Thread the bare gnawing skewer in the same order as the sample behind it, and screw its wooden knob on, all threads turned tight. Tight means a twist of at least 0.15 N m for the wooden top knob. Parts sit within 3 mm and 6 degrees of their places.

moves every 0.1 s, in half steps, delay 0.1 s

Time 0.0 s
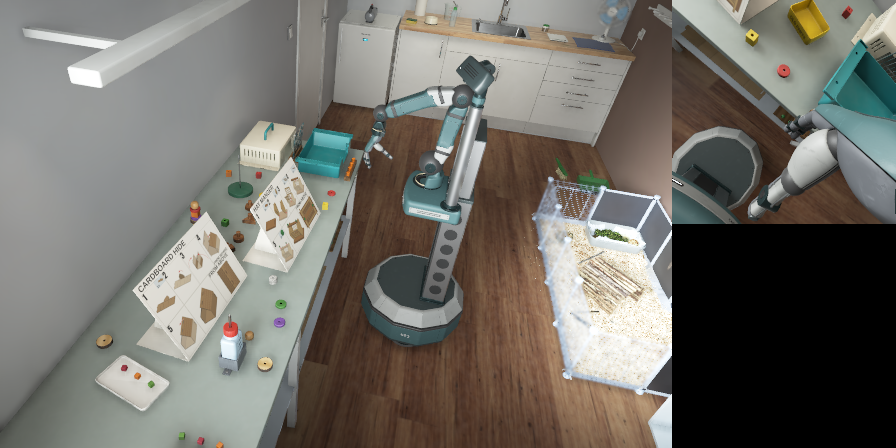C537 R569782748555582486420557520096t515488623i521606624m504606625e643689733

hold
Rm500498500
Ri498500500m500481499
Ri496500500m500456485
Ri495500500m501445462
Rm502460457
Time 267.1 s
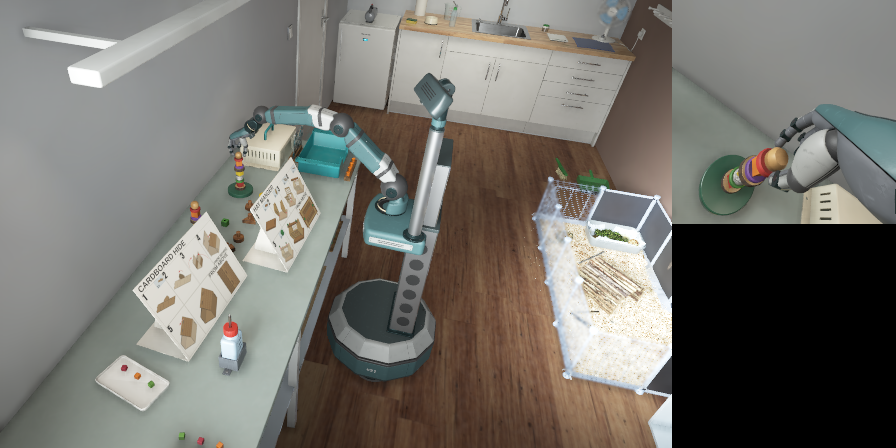C537 R405775731500600500405500531015t502526625i528567625m507544570e518715699

Rt499510500i502491499
Rt507513499i494488497
Rt511514498i492486496
Rt512508499i494489497
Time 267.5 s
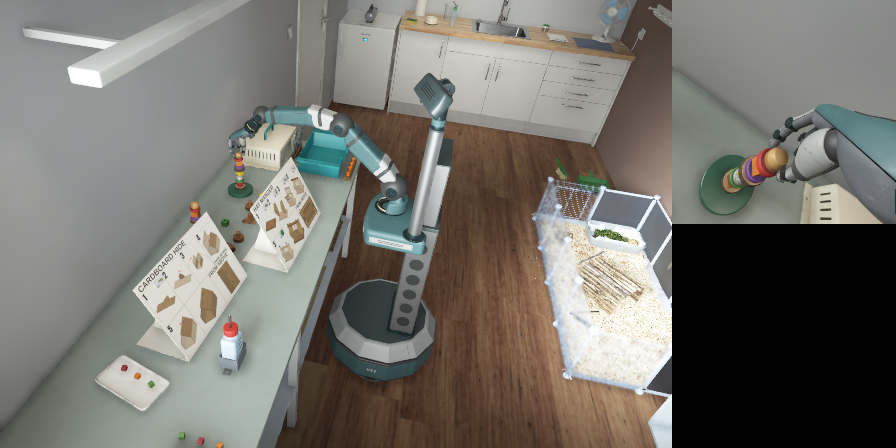C537 R405775731500600500405500531003t500534624i530560625m507544570e518715699

Ri494490497
Rt512508498i493490496
Rt512509498i492490496
Rt513510497i492490495
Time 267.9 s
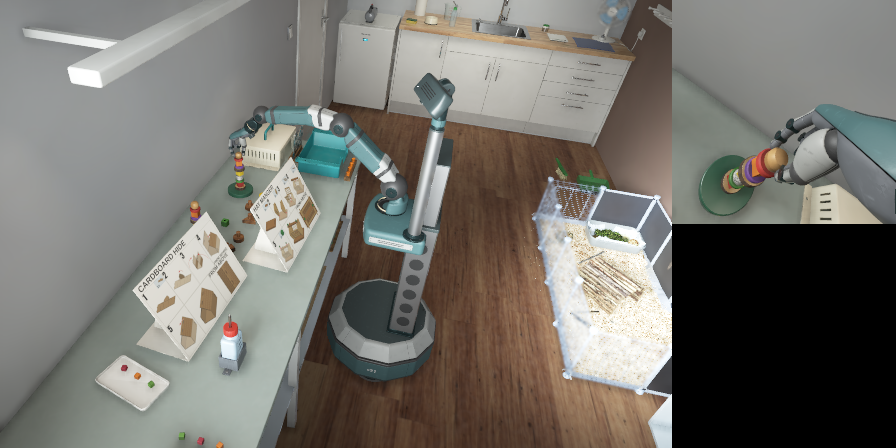C537 R405775731500600500405500531007t503531624i526562625m507544570e518715699

R502500501t514511497i493489496
Rt513513496i494488496
Rt512514496i496487496
Ri497486496
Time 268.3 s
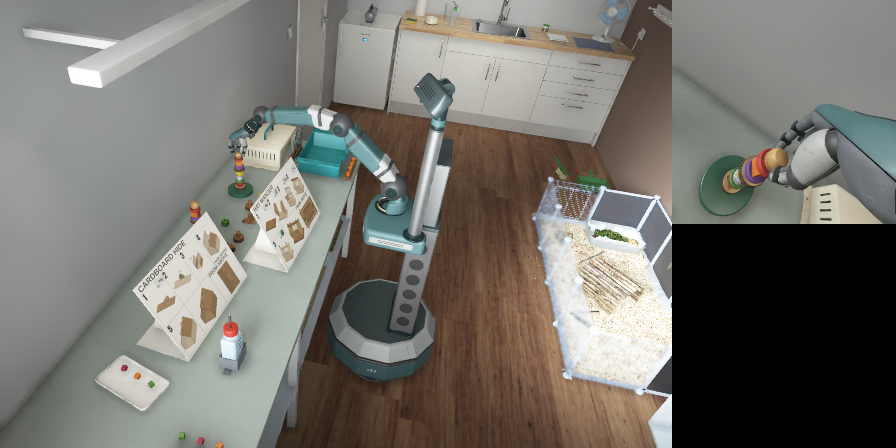C537 R405775731500600500405500531013t511527625i518565626m507544570e518715699

Rt504499500i497501500
Rt503496500i499504500
Rt501496499i500505499
Rt496498499i505503499
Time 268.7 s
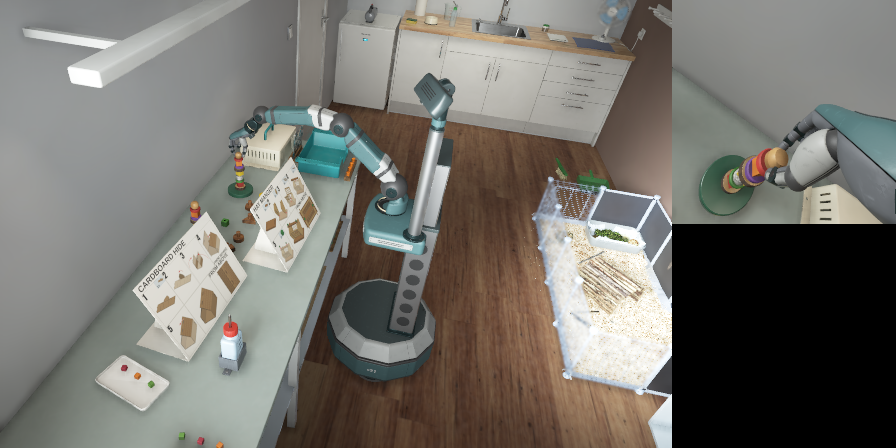C537 R405775731500600500405500531018t515524625i515569625m507544570e518715699

Rt489501500i511499500
Rt485506500i515494500
Rt486508500i513492500
Rt494509500i505491500
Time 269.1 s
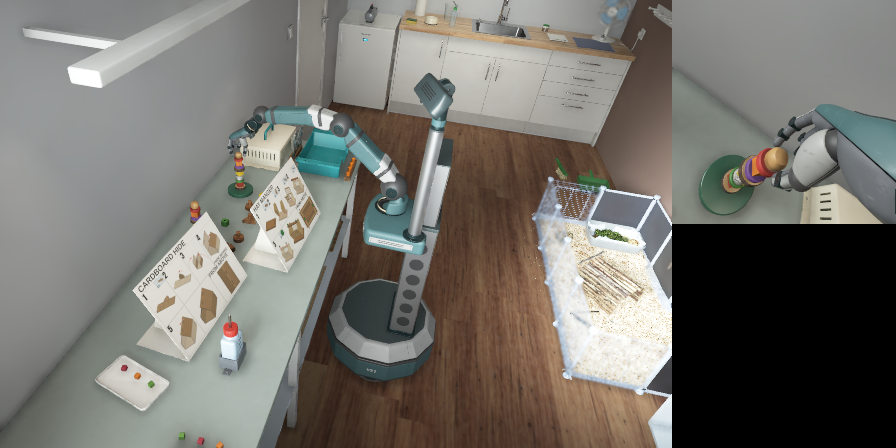C537 R405775732500600500405500531012t499527624i531565625m507544570e518715699

Rt504512499i497489498
Rt511514499i492486497
Rt513509500
Ri493490497
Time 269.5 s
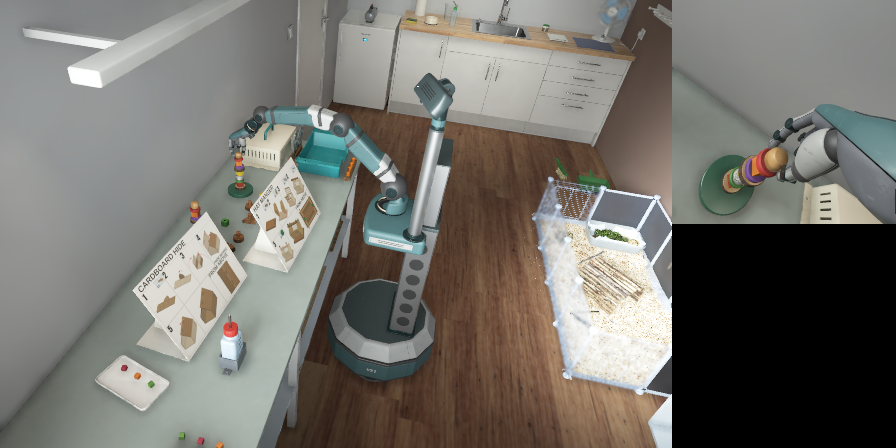C537 R405775732500600500405500531003t500534624i530560626m507544570e518715699

Rt512508499i493490496
Rt513508498i493490495
Rt514509497i493490495
Rt515510497i493490495
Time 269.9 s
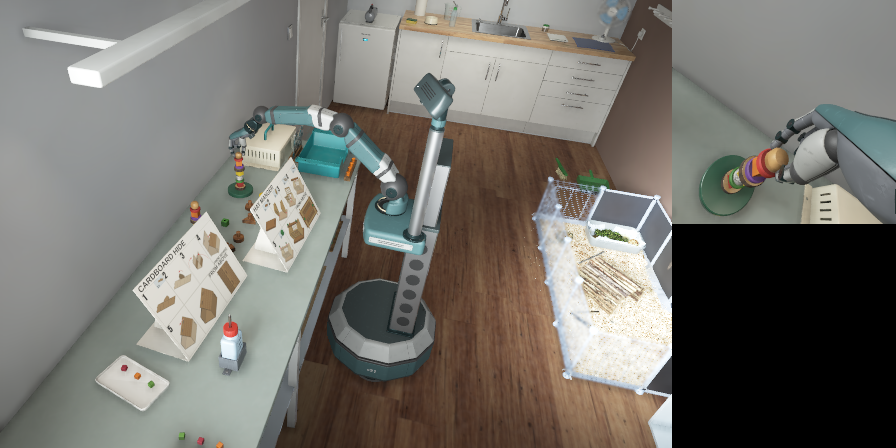C537 R405775731500600500405500531007t502531624i526562625m507544570e518715699

Rt515511497i493489496
Rt515512497i494488496
Rt514513496
Rt509499500i496501500
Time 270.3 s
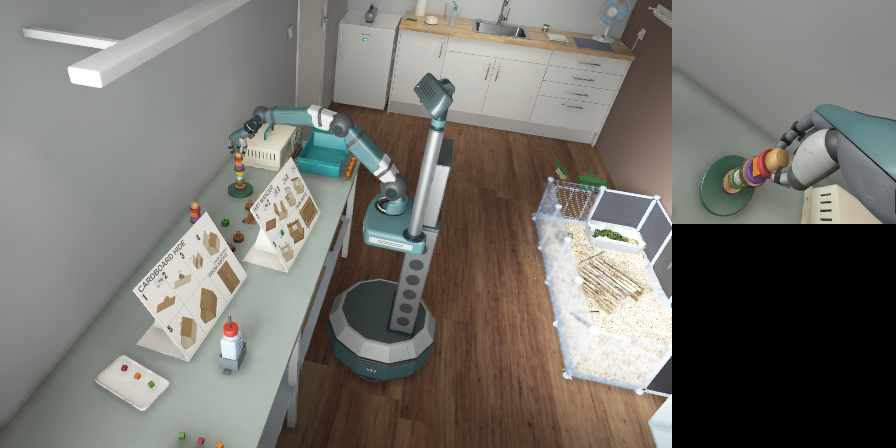C537 R405775731500600500405500531012t508528624i518565625m507544570e518715699

Rt507497500i497504500
Rt505496500i498505500
Rt499497500i502503500
Rt492499500i509500500
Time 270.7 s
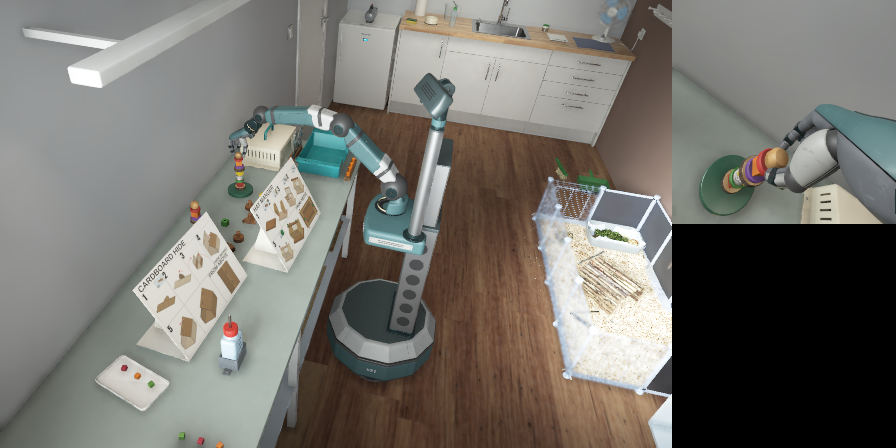C537 R405775731500600500405500531019t514523624i516570626m507544570e518715699

Rt486504500i514496500
Rt485508500i514493500
Rt491509500i508492499
Rt500511499i500490498
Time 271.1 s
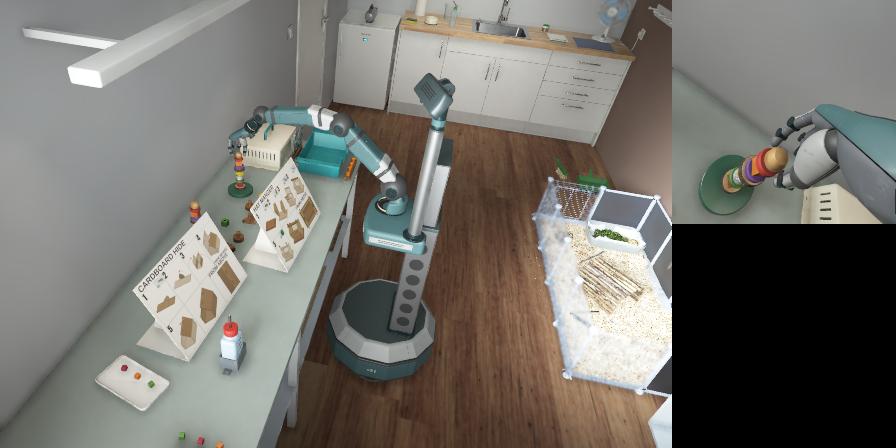C537 R405775732500600500405500531010t498529625i532564626m507544570e518715699

Rt509513499i494487497
Rt511513498i492486496
Rt512508500i494490497
Rt512507499i494490496
Rt513508499i493490496
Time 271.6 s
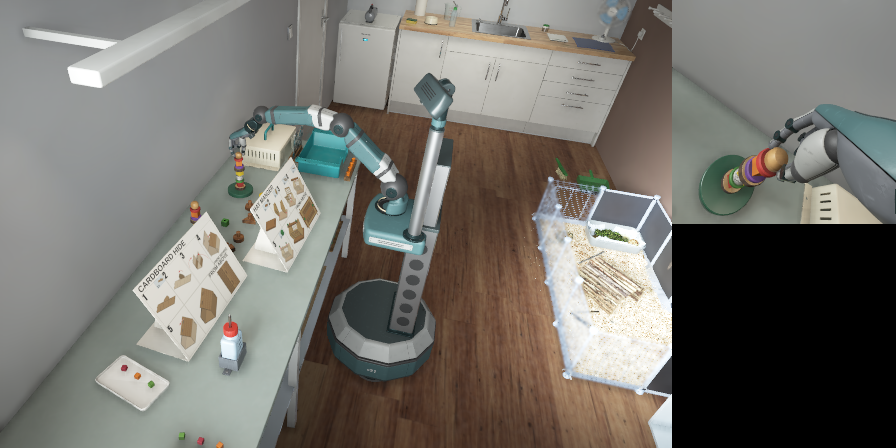C537 R405775732500600500405500531003t500534624i530560625m507544570e518715699

Rt514508498i492490496
Rt515509498i492490496
Rt517510497i493490495
Ri494489496
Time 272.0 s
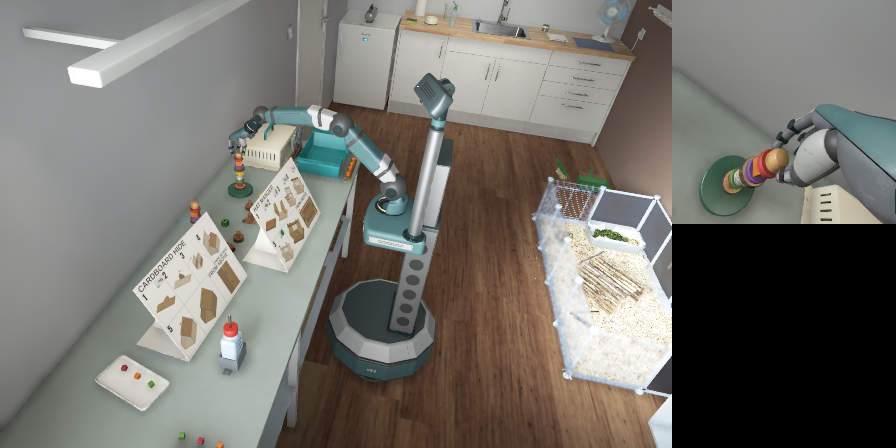C537 R405775731500600500405500531007t501531623i523562625m507544570e518715699

Rt518512497i495488496
hold
Rt510497501i497504500
Rt506494500i498507500
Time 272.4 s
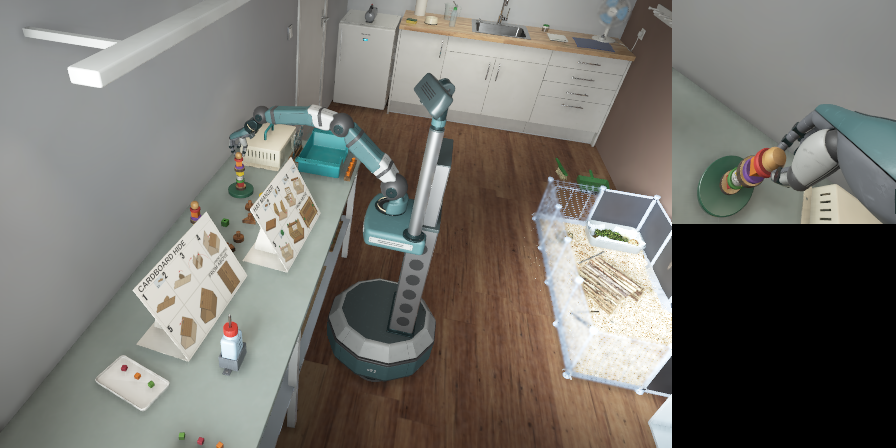C537 R405775732500600500405500531010t511529624i516563625m507544570e518715699

Rt503494500i500507500
Rt497499500i505503500
Rt489504500i512498500
Rt485508500i515494500
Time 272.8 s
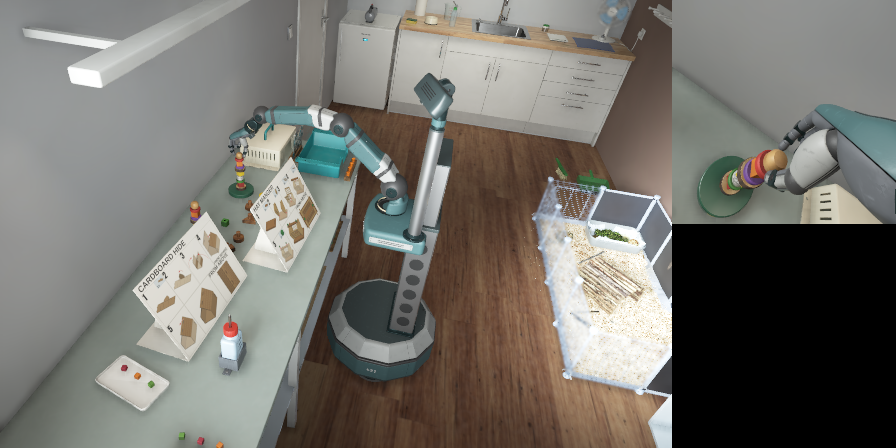C537 R405775731500600500405500531020t511522624i519570625m507544570e518715699

Rt488510500i511492500
Rt497510500i504491500
Rt506512499i496488498
Rt511514498i492486496
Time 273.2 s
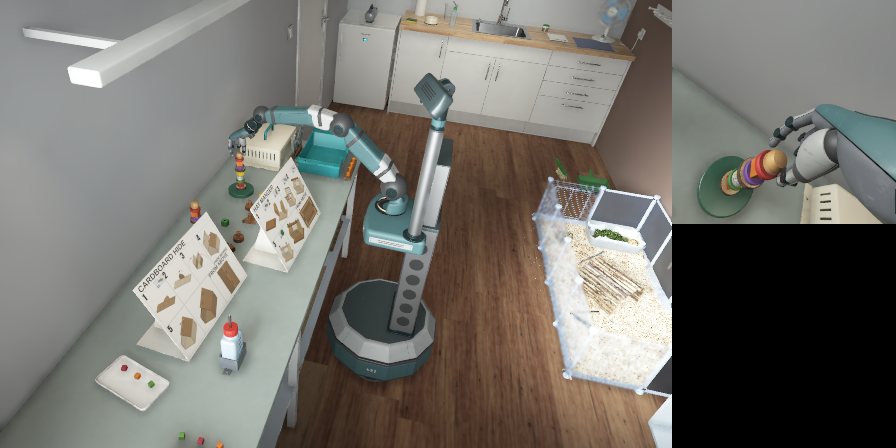C537 R405775731500600500405500531006t498531625i532560625m507544570e518715699

Rt513510499i494491497
hold
R500500500t513509499i494492497
Rt514509498i494492496
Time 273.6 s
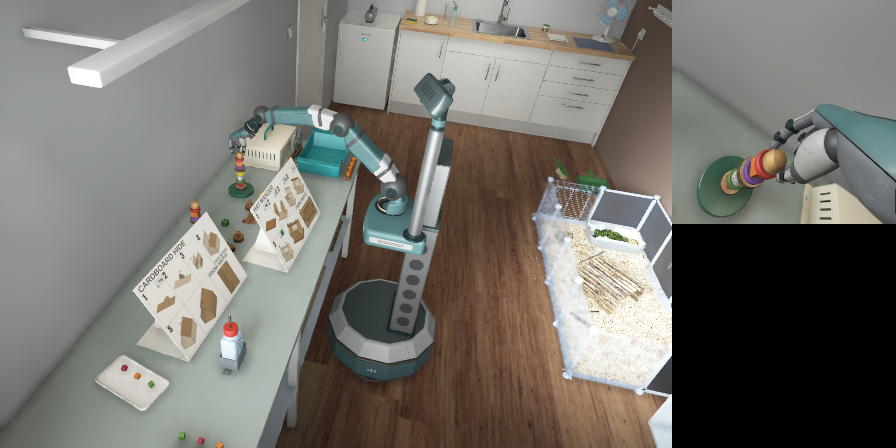C537 R405775732500600500405500531004t500532624i528559625m507544570e518715699

Rt515510498i493492496
Rt516510497i493491496
Rt517511497i493491496
Rt516511497i495490496
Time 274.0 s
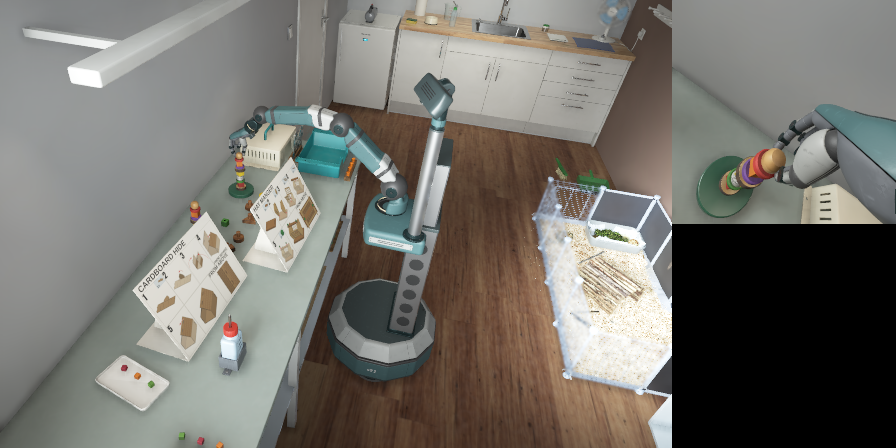C537 R405775732500600500405500531006t506532624i520561625m507544570e518715699

Rt513511497
Rt504493501i497507501
Rt501488502i498512502
Rt501487502i499513502
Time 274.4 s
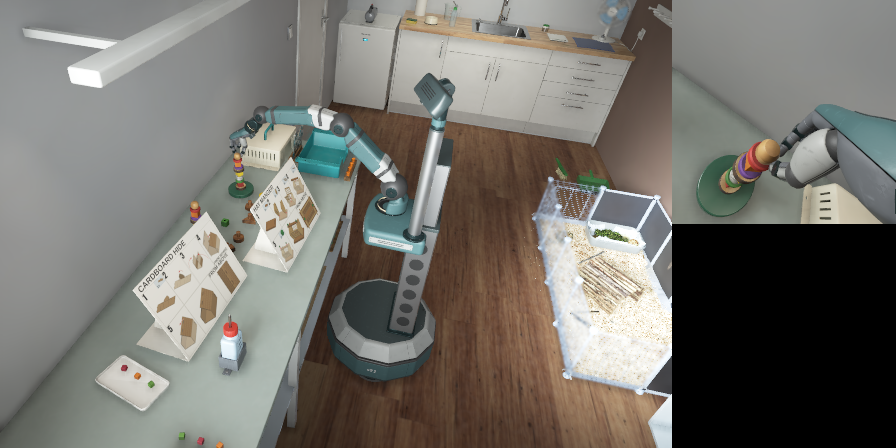C537 R406775732500600500405500531011t513528624i515565625m507544570e518715699

Rt498494500i503506500
Rt492502499i510501500
Rt485506499i514495500
Rt486509500i514492500
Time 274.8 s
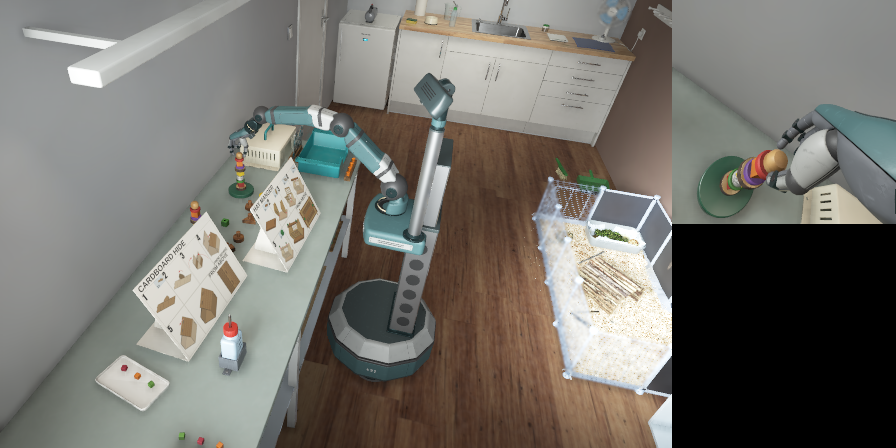C537 R405775731500600500405500531018t505524624i525569625m507544570e518715699

Rt493510500i507492500
Rt503512500i499490499
Rt510514499i493487497
Rt511514498i492487496
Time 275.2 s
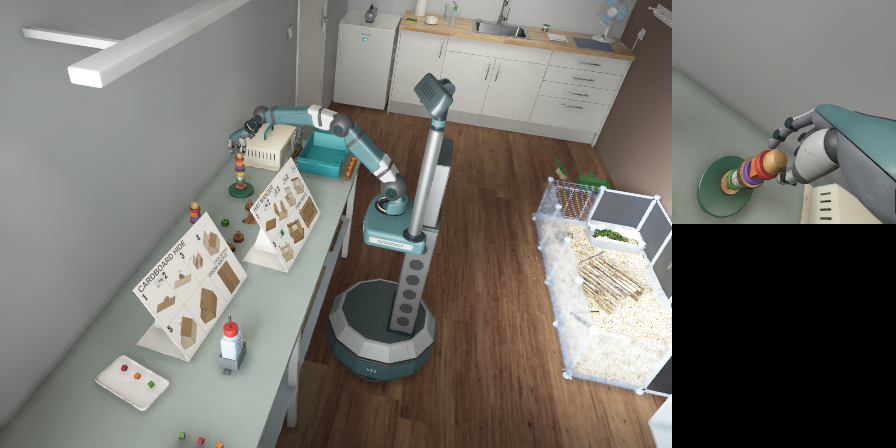C537 R406775732500600500405500531004t499533624i530559625m507544570e518715699

Rt512509499i494491497
Rt513509499
Ri494492496
Rt514509498i493492496
Rt516510497i493492496
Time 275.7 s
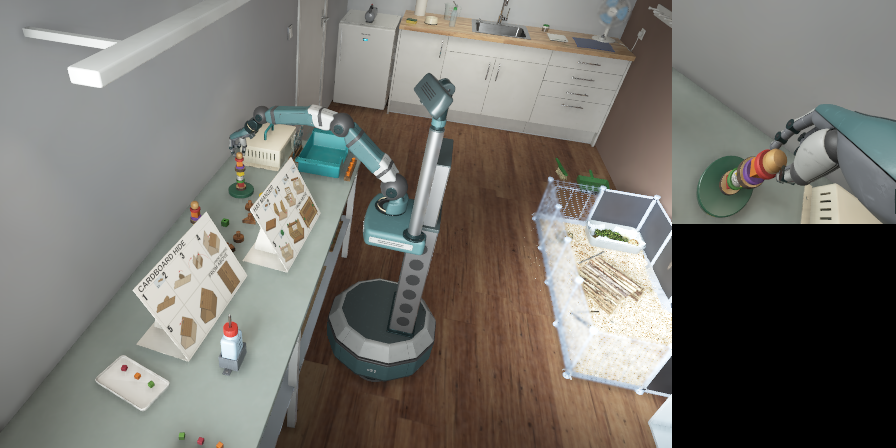C537 R405775732500600500405500531005t500532624i525560625m507544570e518715699

Rt517510497i494491496
Rt516511497i495490496
Rt513511497i496490497
Rt510510497i498491497
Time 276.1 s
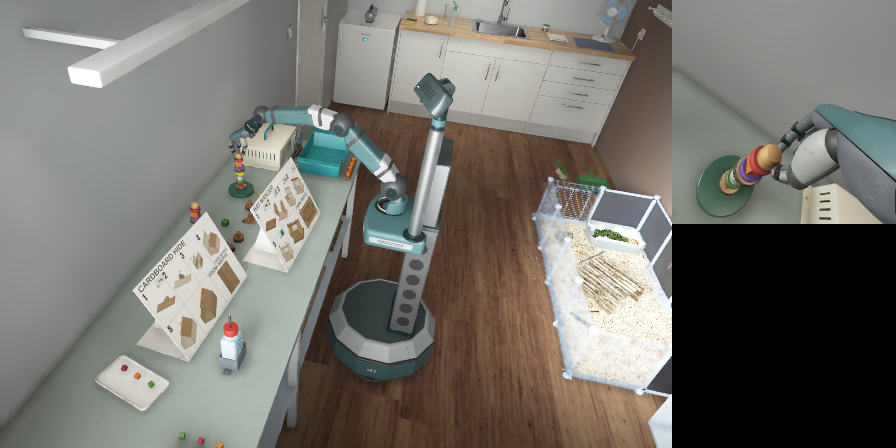C537 R406775732500600500405500531002t512534623i517559624m507544570e518715699

Rt503491501i498509501
Rt500486502i498515502
Rt498487502i500513502
Rt494496501i507504501
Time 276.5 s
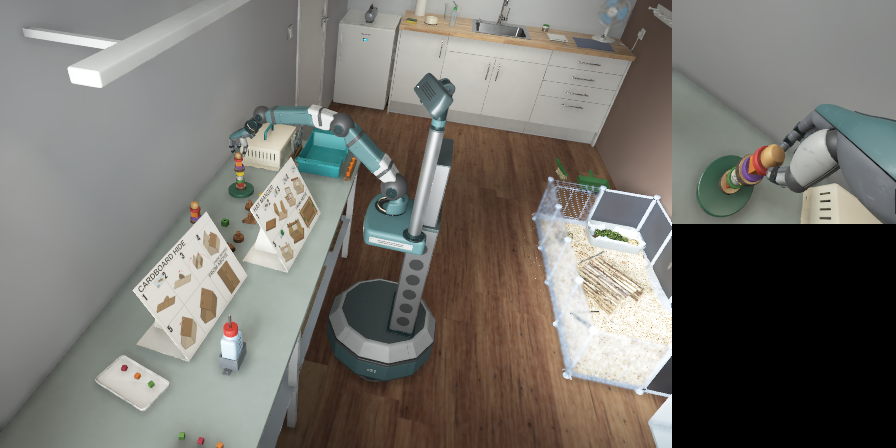C537 R406775732500600500405500531020t513522624i515569625m507544570e518715699

Rt488504500i513498500
Rt485509500i515493500
Rt490510500i510492500
Rt499511499i502491499
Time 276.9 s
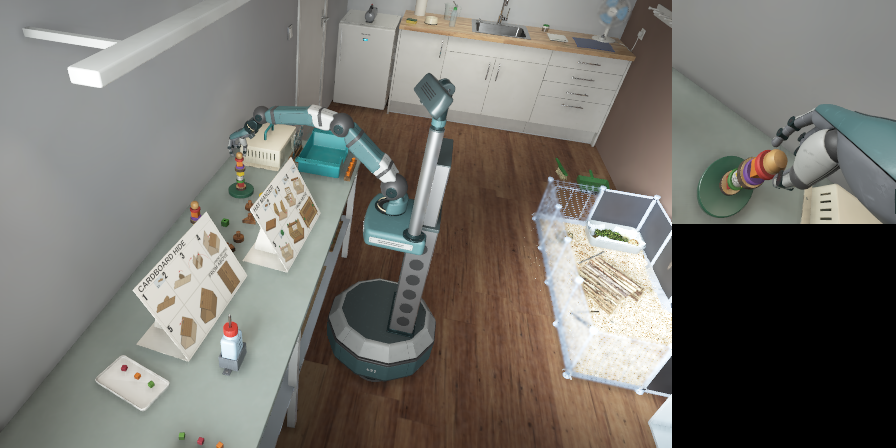C537 R405775731500600500405500531011t498528625i532564625m507544570e518715699

Rt508513499i495488498
Rt511514498i492486496
Rt513509499i494491497
hold
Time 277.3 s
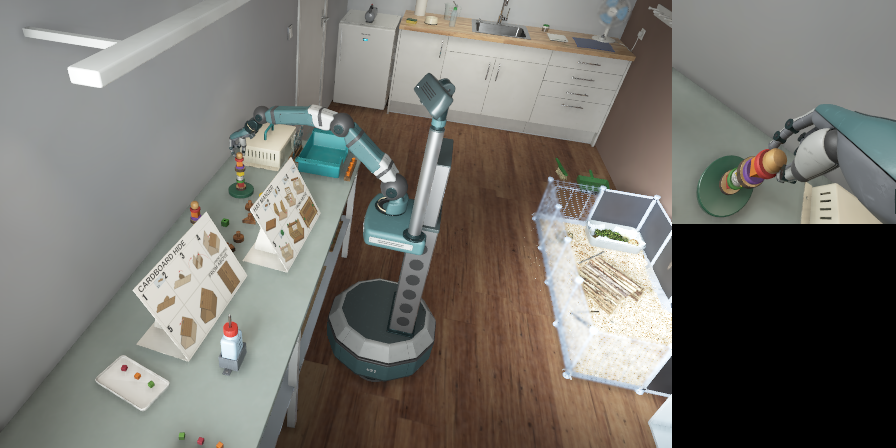C537 R406775732500600500405500531003t500533624i529559625m507544570e518715699

Rt513509499i494492497
Rt514509498i494492496
Rt515510498i493492496
Rt517510497i494491496
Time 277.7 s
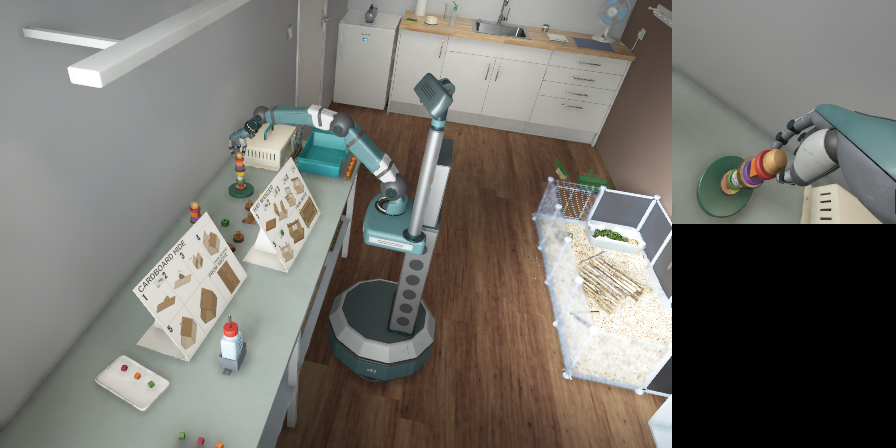C537 R405775732500600500405500531006t501532624i524561625m507544570e518715699

Rt516511497i494491496
Rt515511497i496490497
Ri497491497
Rt504506498i499494498
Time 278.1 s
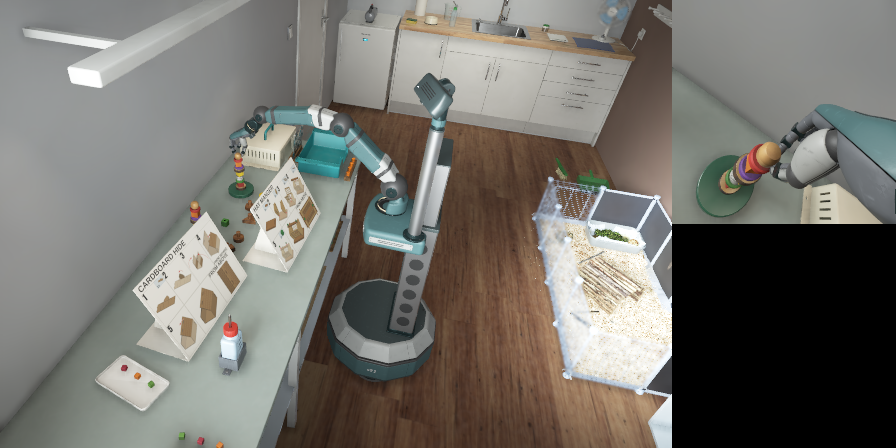C537 R406775732500600500405500531000t515536623i517557623m507544570e518715699

Rt501495501i499505501
Rt500486502i498514502
Rt501486502i499514502
Ri499509501
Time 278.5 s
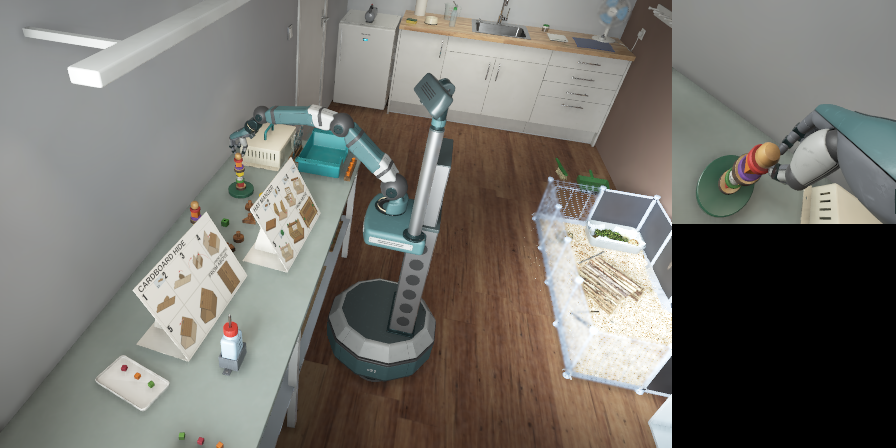C537 R406775732500600500405500531018t512523624i515568625m507544570e518715699

hold
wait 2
Rm500500501
Rm499499504
Rt500501500
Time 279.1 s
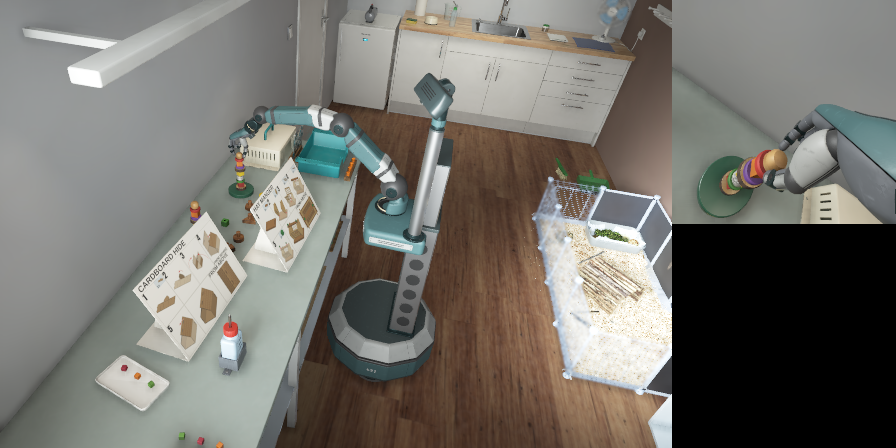C537 R405775731500600500405500531021t515521625i515571625m507544571e518715699

Rt500506500i500496500
hold
Rt500501500i500495500m500500501
Ri500495500
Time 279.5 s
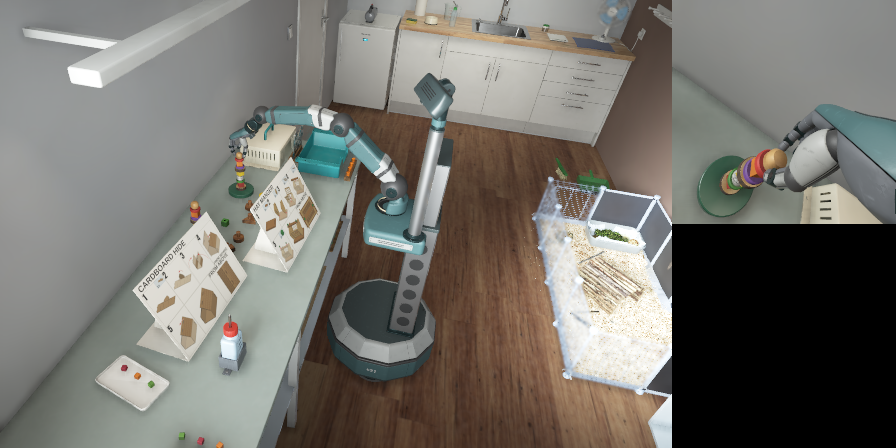C537 R406775731500600500405500531017t515523625i515567625m506543574e518715699

Ri500495500
Ri500495500
Rt500503500i500499500
Rt501509498i501495498m500500499
Rt501514497i501490497m500500497
Rt501516496i502487496
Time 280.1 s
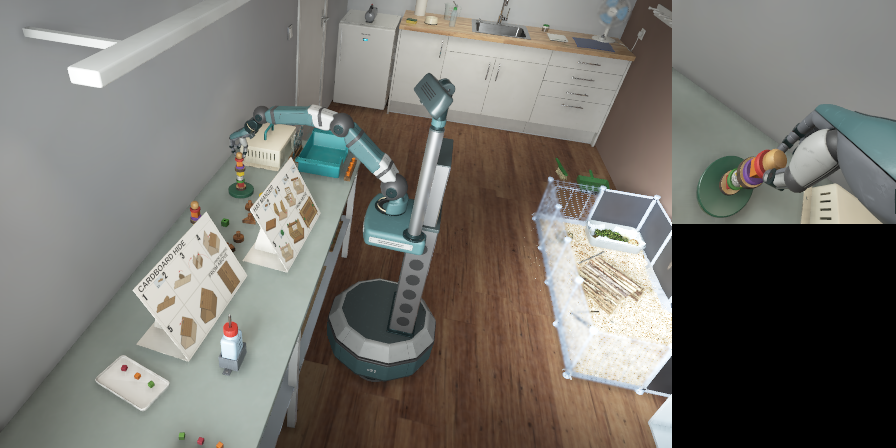C537 R406775732500600500405500531015t515524625i515563625m506543572e518715699

Rm500500497
Rm500500497
Rt501514497m500500497
Rm500500497
hold
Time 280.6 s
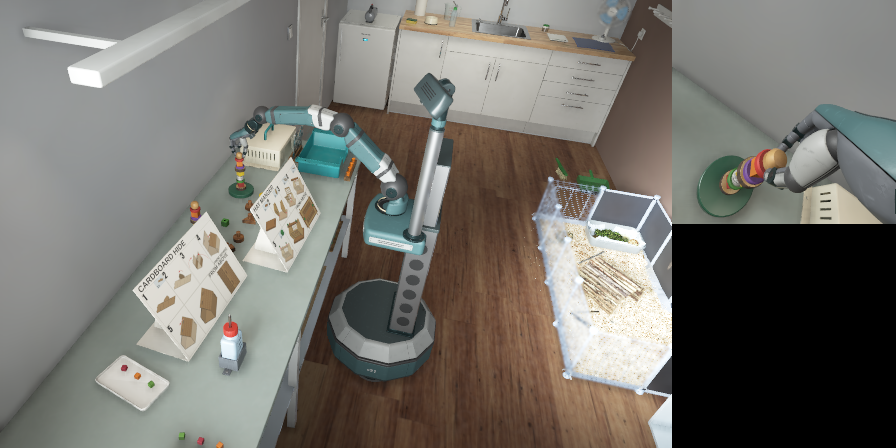C537 R406775732500600500405500531014t515524625i516563625m506543568e518715699

Rm500500497
hold
Rm500500497
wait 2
Rm500501498
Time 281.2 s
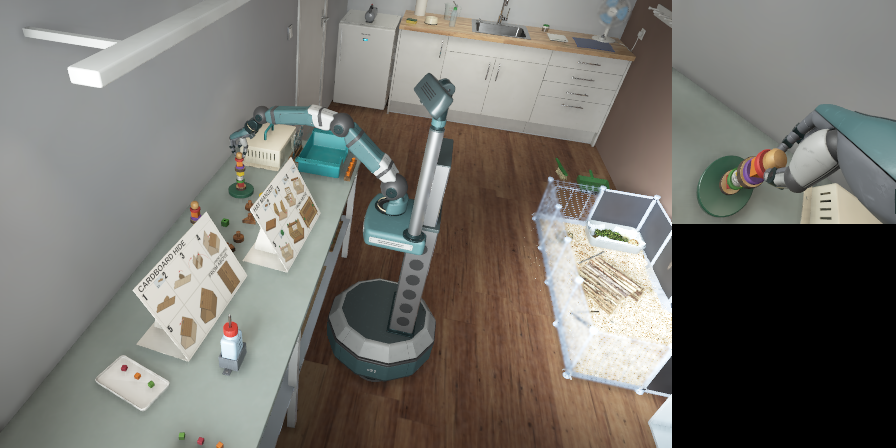C537 R406775732500600500405500531015t515524625i516563625m506544563e518715699

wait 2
Rt501512498i502489497m500500501
Rt500499500i500501500m500499502
Rt499495500i500505500m500499503
Rt495496500i504504500m500500503
Rt489500500i510500500m500500503
Rt486505500i514496500
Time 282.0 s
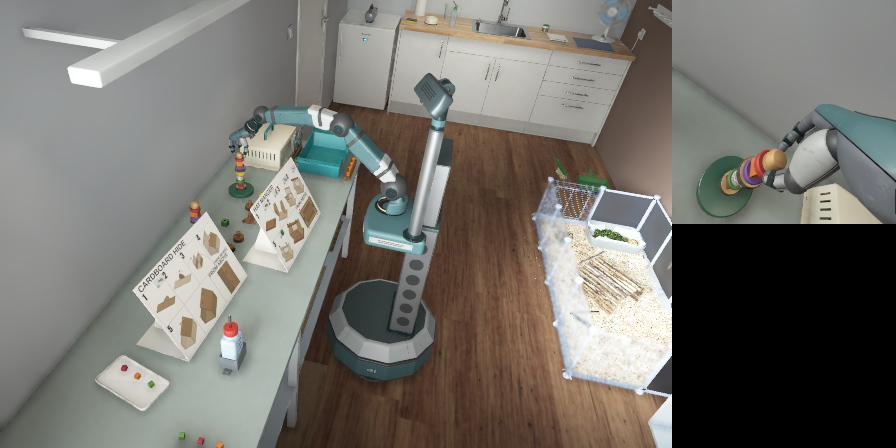C537 R405775732500600500405500531021t512520625i519567625m506544566e518715699

Rt487507500i512494500m500500502
Rt495509500i505492499
Rt504512500i497489498
Rt510515499i492486496m500500501
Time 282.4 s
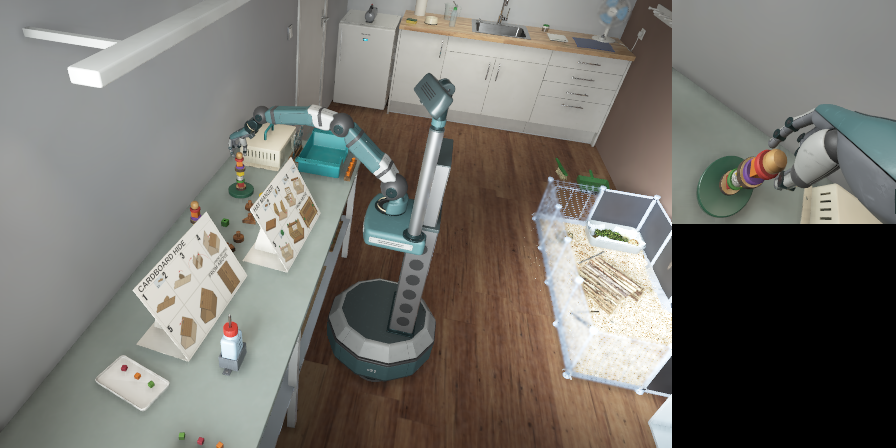C537 R405775732500600500405500531009t499528625i531559625m506544568e518715699

Rt513509499
Rm500500501
Ri493489496
R500500500t513509498
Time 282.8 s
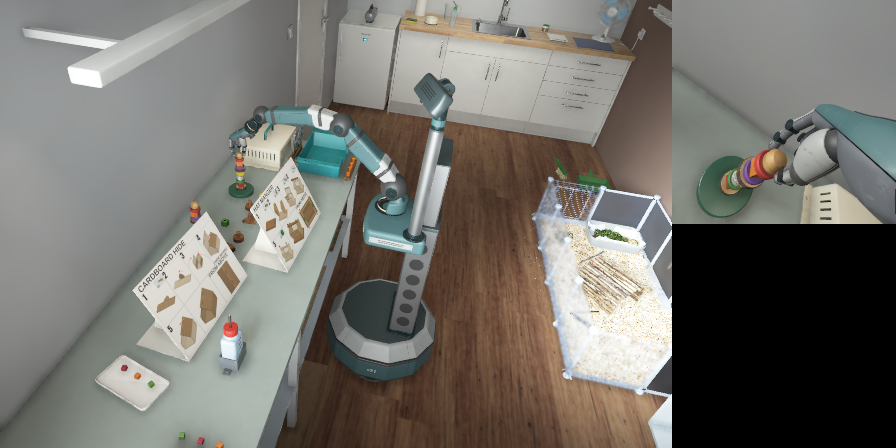C537 R405775732500600500405500531006t502529625i529558625m506544569e518715699

Rt514510498i493490495
Rt516510497i493489495
Rt517511497i493489495m500500501
Rt517512497
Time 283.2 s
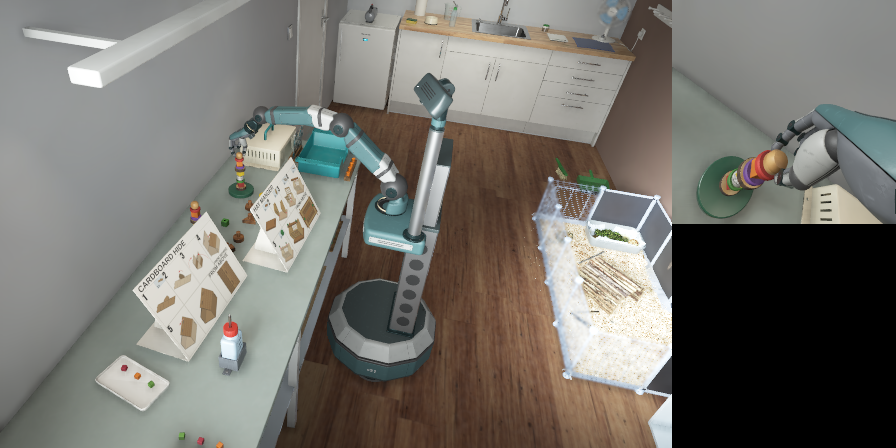C537 R405775732500600500405500531009t503527624i522560625m506544569e518715699

Rt516513497i497489496
Rt507498501i497504501
Rt504495500i498507501
Rt503493500i499510501
